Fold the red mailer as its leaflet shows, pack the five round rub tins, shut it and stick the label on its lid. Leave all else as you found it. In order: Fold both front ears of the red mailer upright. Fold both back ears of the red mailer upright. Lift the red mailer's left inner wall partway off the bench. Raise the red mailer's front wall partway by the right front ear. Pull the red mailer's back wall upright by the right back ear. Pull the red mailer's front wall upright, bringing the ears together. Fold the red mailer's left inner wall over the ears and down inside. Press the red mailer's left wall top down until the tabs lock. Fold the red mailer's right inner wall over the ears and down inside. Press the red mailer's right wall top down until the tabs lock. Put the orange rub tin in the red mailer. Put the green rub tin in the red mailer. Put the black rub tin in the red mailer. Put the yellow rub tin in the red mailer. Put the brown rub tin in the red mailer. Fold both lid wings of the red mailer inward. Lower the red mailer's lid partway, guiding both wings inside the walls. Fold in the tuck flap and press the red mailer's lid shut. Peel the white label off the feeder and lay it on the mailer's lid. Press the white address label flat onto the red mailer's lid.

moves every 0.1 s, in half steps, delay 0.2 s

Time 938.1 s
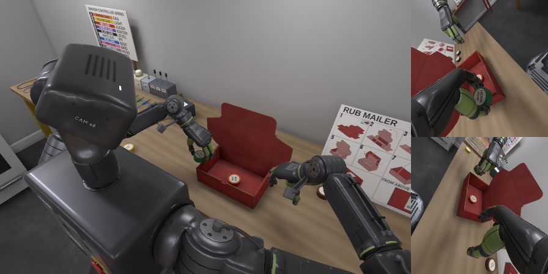C539 R553662377509599506443500582076t515501625i523592626m507592626r490540566l479539559e573617281 L489668427502600504416499554045t516488624i524428625m506428626r490458556l478458551e398646430

L537560478
L510574492
L496580497
L496574499
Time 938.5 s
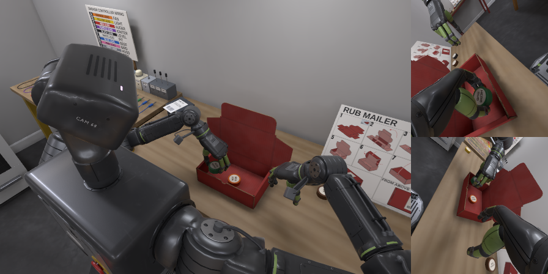C539 R553662377509599506443500582076t515501625i523592626m507592626r490540566l479539559e573617281 L501676420502600505418499557045t516488624i524428625m506428626r490458556l478458551e411651427

L496558499
L498538500
L498518500
hold
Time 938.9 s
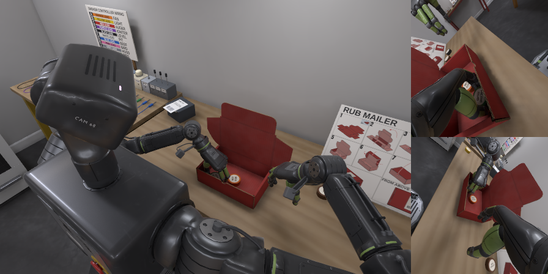C539 R553662377509599506443500582076t515501625i523592626m507592626r490540566l479539559e573617281 L501692420502600504418500557045t516488624i524428625m506428626r490458556l478458551e408656423

hold
R524500504500524500500 Lt500490499i499504499m500506498
R551502508498546500500 L496500501t500501500i500501500m500501500
R561504509500554500500 L496498499t500502500i500498500m500498500
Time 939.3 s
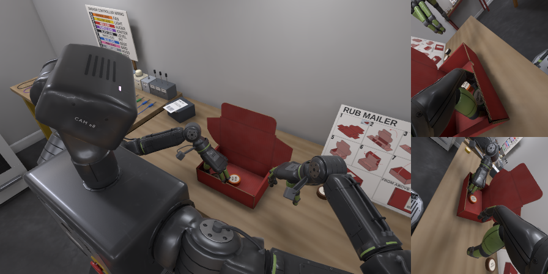C539 R553662377509599506445500583076t515501625i523592626m507592626r490540566l479539559e573617281 L501694420503600505418500557046t516489624i524428625m506428625r490458556l478458551e408657422

R561504511500554498500 L496492501t500504500i500496500m500496500
R559502511500552498500 L496460501t500508500i500485500m500485500r500501502l500501501
R559502511500552498500 L498424502t500512500i500482500m500481500r500503503l501503503
R561502509500554498500 L498406500t500505500m500486500r500501506l500501504
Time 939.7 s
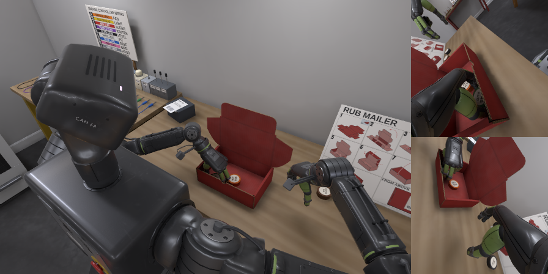C539 R567663379510599501482501598076t515501625i523592626m507592626r490540566l479539559e573617280 L501693420502600505418499557053t516493624i524425625m506424625r490458556l478458551e408657423

R561502509500554498500 L494408501m500495500r500500504l500501503
R561502509500554498500 L478418510500496500500t500497500r500501503l501501505
R559504509498554498500 L457434523500490500500r500500502
R559504511499554496500 L439456531500484498500r500500502l501500504
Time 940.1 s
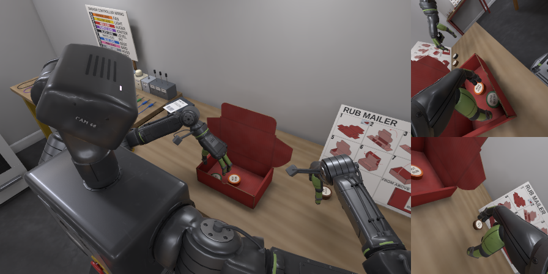C539 R581664381510599497522501598076t515501625i523592626m507592626r490540566l479539559e573618282 L500674421503600505417500556077t516500624i524409625m506408625r490460562l478460555e410651427

R559502511499552496500 L428476537502482498500r500500502l500500502
R559504509500552498500e504508543 L423486541502482500500r500500502
R559506509500554498500e503506547 L426488539502482500500
R563512510498554498500 L426486539502480498500r500499501
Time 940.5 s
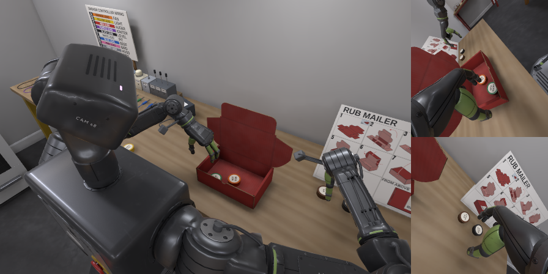C539 R593666383510599492554501584076t515501625i523592626m507592626r490540566l479539559e574621289 L489666427503600506412500548075t515498624i524408625m506408625r490460564l479461559e399647430

R561518509498554498500 L425486541502480498500
R561530509500554498500 L425488541502482500500
R559542509501550496500 L430488536502484500500
R548560507498540498500 L455492522502490500500
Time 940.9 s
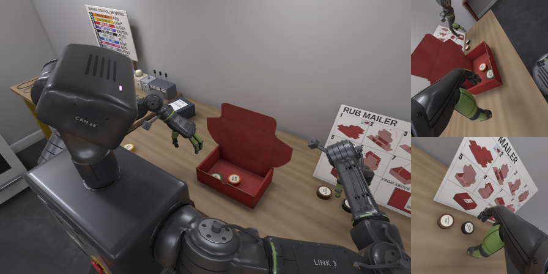C539 R607669385506599488583501556076t515501625i523592626m507592626r490540566l479539559e574623300 L473663436503600509406500535075t515498624i524408625m506408625r490460566l479461560e381642428

R532570504498528498500 L482496507502496500500
R516550501500516498500
hold
hold
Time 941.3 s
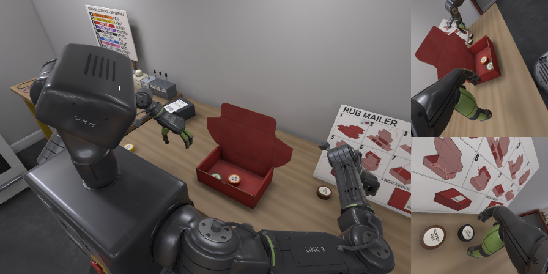C539 R617682387503599486596501527076t515501625i523592626m507592626r490540566l479539559e571629311 L463662441503599510404500527075t515498624i524408625m506408625r490460566l479461560e371638425

hold
hold
hold
R498500502
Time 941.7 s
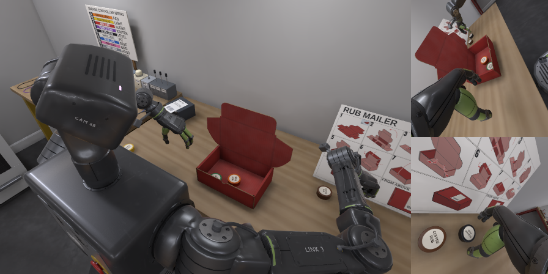C539 R618683387504599487597500526076t515501625i523592626m507592626r490540566l479539559e571630312 L463662441502599510404500527075t515498624i524408625m506408625r490460566l479461560e372638425

hold
hold
R498496500
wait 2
R500524498t500504500i500496500m500495500
R500548498
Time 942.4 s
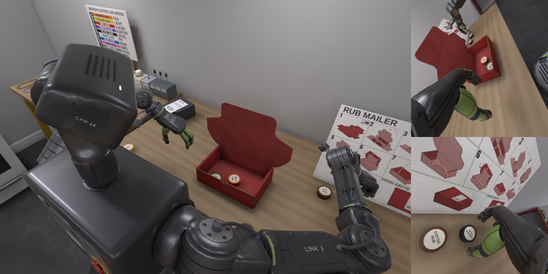C539 R617683388504599487597500526076t515501625i523592626m507592626r490540566l479539559e571630313 L464662441502599510404500527075t515498624i524408625m506408625r490460566l479461560e372638426

R498554498t500504500i500496500m500495500
R498540498t500504500i500496500m500495500
R498524498t499504500i500496500m500495500
R498508498t499504500i500496500m500495500
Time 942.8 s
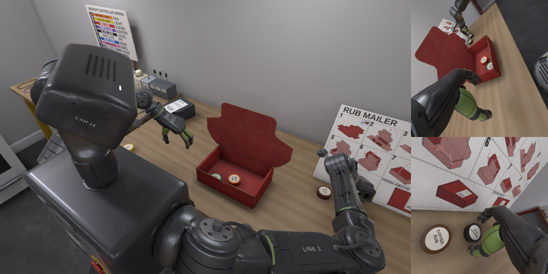C539 R618690388503599487597500526069t516505625i523589626m507588626r490540566l479539559e569633314 L463662441502599510404500527075t515498624i524408625m506408625r490460566l479461560e372638426

Rt500504500i500496500m500495500
Rt500504500i500496500m500495500
Rt500504500i500495500m500494500
Rt500504500i500495500m500494500
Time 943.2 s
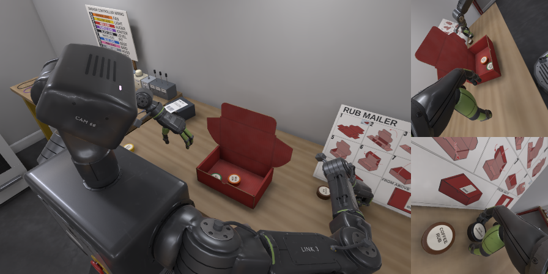C539 R617695388504599487597500526057t515510625i523583626m507581626r490540566l479539559e569635314 L464662441502599510404500527075t515498624i524408625m506408625r490460566l479461560e372638426

Rt500504500i500495500m500494500
Rt500499500i500494500m500500499
R500496498i500494500
Rt500503500i500499500m500497499
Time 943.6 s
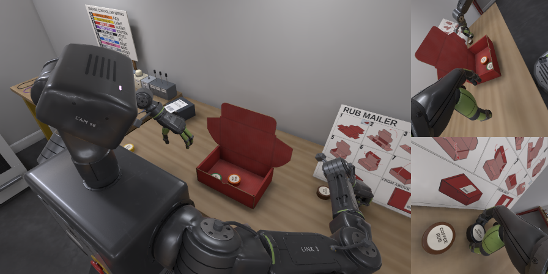C539 R617695388504599487597500526049t515513625i523577626m507576626r490540566l479539559e569635314 L464662441502599510404500527075t515498624i524408625m506408625r490460566l479461560e372638426

R498494498t501512499i500497499m499493499r500500499l500501499e504492503
R498492500t501519497i499494498m499491498r500500497l501500497
R498486500t501520497i499492498m500491498l501500497
R498480500i499491498m500490497r500500497l501500497
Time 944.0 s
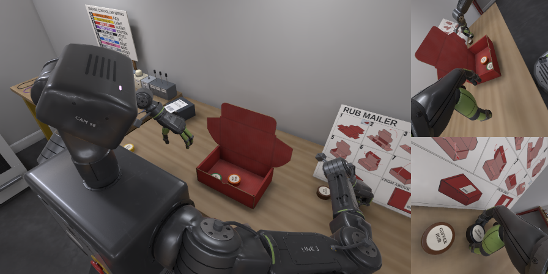C539 R618695388504599487597500526048t515512625i524574626m506574625r490540566l479539559e569634314 L464662441502599510404500527075t515498624i524408625m506408625r490460566l479461560e372638426

R500468498r500500497l501500497
R498462498
R498472500r500501497l500500498
hold
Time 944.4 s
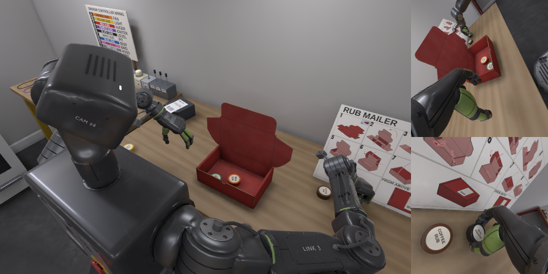C539 R618691388504599487597500526046t515514624i523574625m506574625r490540561l479539555e570632313 L464662441502599510404500527075t515498624i524408625m506408625r490460566l479461560e372638426

Rr500501497l500501498
hold
R496490497500498500500
R488456498500492500500r500501499l500501499
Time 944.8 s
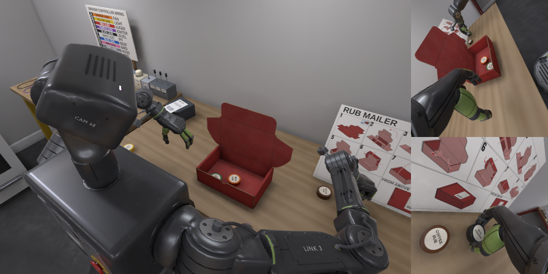C539 R618687388504599487597500526046t515513624i523574625m506574625r490541558l479539553e570631313 L463662441502599510404500527075t515498624i524408625m506408625r490460566l479461560e372638425

R476422498500486500500
R452416495500472498500
R430430495498458498500t500519497i499492499r499501499l500501499
R416452494498450498500e510478449
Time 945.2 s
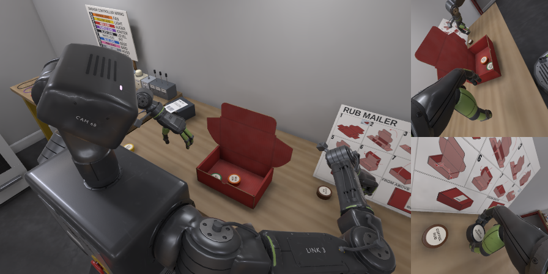C539 R615679388504599487595500531046t515513624i523574625m506574625r490542557l478541551e572628310 L464662441502599510404500527075t515498624i524408625m506408625r490460566l479461560e372638426

R411472496498446498500e506484448
R410488493498444498500e503488454
R410494493498444498500
R410498493498446500500
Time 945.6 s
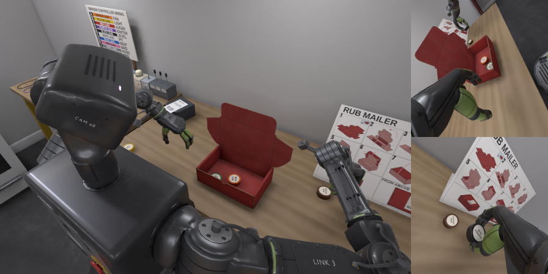C539 R599668387512599489579497562046t515514624i523574625m506574625r489543556l478542551e574624299 L463662441502599510404500527075t515498624i524408625m506408625r490460566l479461560e372638426

R411500496500446500500
R413500498500446498500
R414498500498446498500
R418500505498446498500
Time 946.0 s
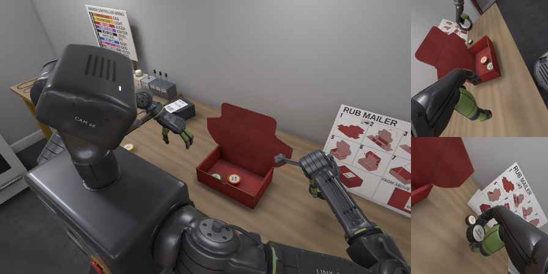C539 R583668386516598493552497585046t515514624i523574625m506574625r489543556l478542551e574622291 L464662441502599510404500527075t515498624i524408625m506408625r490460566l479461560e372638426

R422500512500446498500
R425500521500444498500
R430498528498444498500
R437498535498446498500
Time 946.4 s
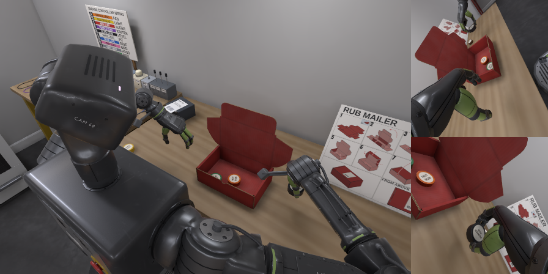C539 R565668387520598501514497599046t515514624i523574625m506574625r489543556l478542551e573622289 L463662441502599510404500527075t515498624i524408625m506408625r490460566l479461560e372638426

R441496542500446498500e503500549
R446498551500446498500e501500561
R452496560500446498500
R455498567498446498500
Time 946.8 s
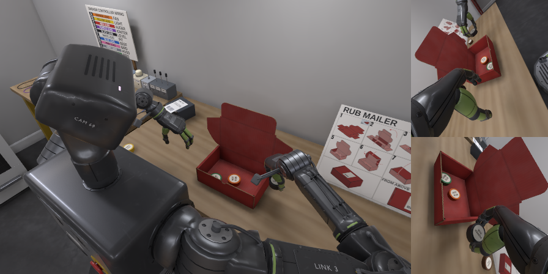C539 R549668395520598509468497595046t515514624i523574625m506574625r489543556l478542551e574623297 L464662441502599510404500527075t515498624i524408625m506408625r490460566l479461560e372638426

R459502570498448498500
R459512570501448496500
R464528562501452496500
R477554538500468498500
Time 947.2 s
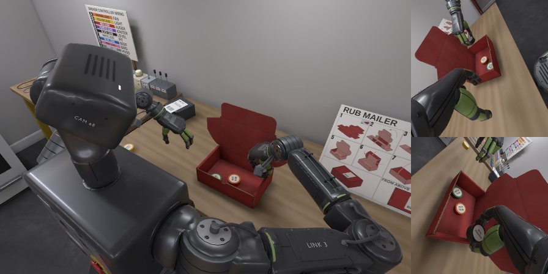C539 R539668410516597516434499575046t515514624i523574625m506574625r489543556l478542551e572624314 L464662441502599510404500527075t515498624i524408625m506408625r490460566l479461560e372638426

R491576515
R498586500502498500500
R501582496
R501562496e490522500
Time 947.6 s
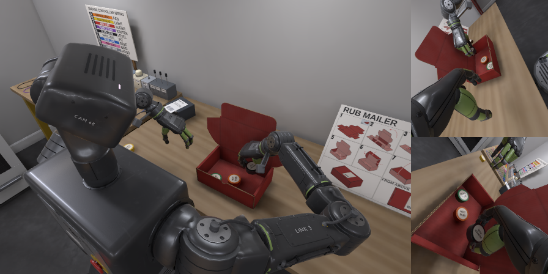C539 R534679420514597519418500557046t515514624i523574625m506574625r489543556l478542551e567630326 L463662441503599510404500527075t515498624i524408625m506408625r490460566l479461560e372638425

R500540498
R500518498
hold
hold
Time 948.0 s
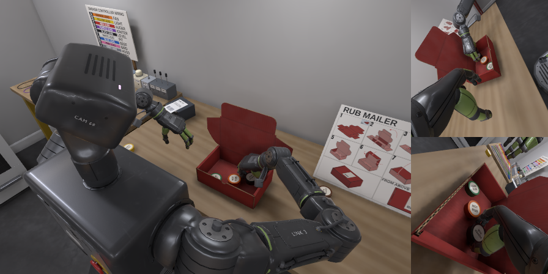C539 R534693419513597520418500557046t515514624i523574625m506574625r489543556l478542551e565636326 L463662441502599510404500527075t515498624i524408625m506408625r490460566l479461560e372637425

Rt501514498i500494499m500492498 L463502515500496500500
Rt500505500i500498500m500497500 L424504535500494500500
R499498496t500499500i500501500m500501500 L406506544502492500500
R499492496t500497500i500503500m500503500 L409506542502492498500
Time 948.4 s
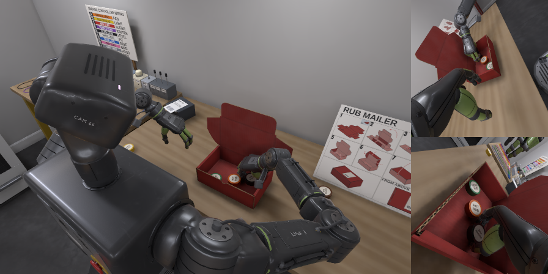C539 R534694420513597520418499557046t514513624i523574625m506574625r489543556l478542551e564636326 L461662442502599510403500526075t515498624i524408625m506408625r490460566l479461560e369636424

R500458498t500496500i500505500m500505500 L411506540502492500500
R502420498t500486500i500518500m500517500r500500503l500498504 L409506540502492500500
R503400496t500491500i500515500m500515500r500499504l500499503 L409506540500492500500
R504402491m500509500r500498507l501498506e510476502 L411506540502492500500e478344486
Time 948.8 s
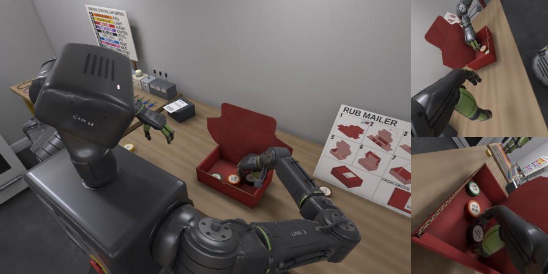C539 R533691419513597520418500557052t514510624i524577625m506577625r489543556l478542551e565635325 L441664452502599511402500521075t515498624i524408625m506408625r490460566l479461560e352622417

R513416472498506502500t501501500l501500503e522460480 L411506540502492500500e496374489
R524438449495512503500r500501503l500500503e528456456 L406504544504490501500
R531458431495518505500r500500502l500500502e527468434 L412512537502492500500
R533478421495520505500 L416518535502494500500
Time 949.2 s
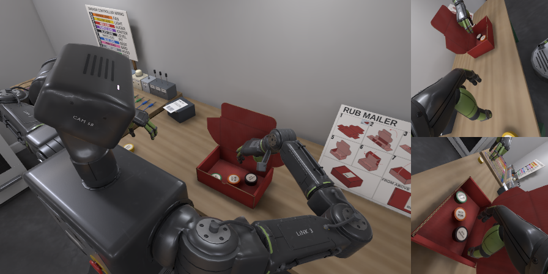C539 R535671417514597519419500558076t515501624i524592625m506592625r490541563l478540556e569627323 L422666461502599512401500515075t515498624i524408625m506408625r490460566l479461560e346594413

R535486419495520507500 L425532531502494502500
R538488418495520507500r500499501l501500501 L434544528
R538486418493520507500 L452560519500496500500
R538486418493520505500 L470566511
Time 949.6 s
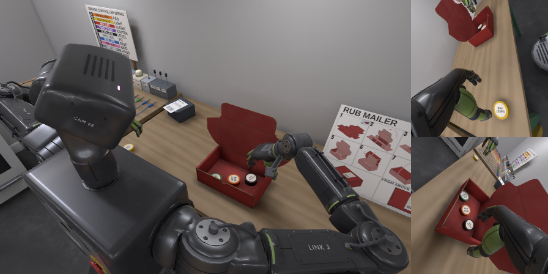C539 R542665401512598514428499569075t515502625i524592625m506592625r490541565l478540558e574622307 L404670470502599514400500510075t515498624i524408625m506408625r490460566l479461560e345590411

R538486418495520505500 L485544503
R535488423495520505500 L496512499502500502500
R521492451495512503500
R508498481498504502500
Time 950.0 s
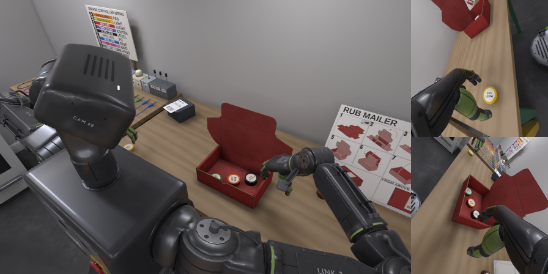C539 R550662384510599508439499579075t515502625i524592625m506592626r490540566l479540559e574617288 L396683473502599513400501508075t515498624i524408625m506408625r490460566l479461560e345598412

hold
hold
hold
hold
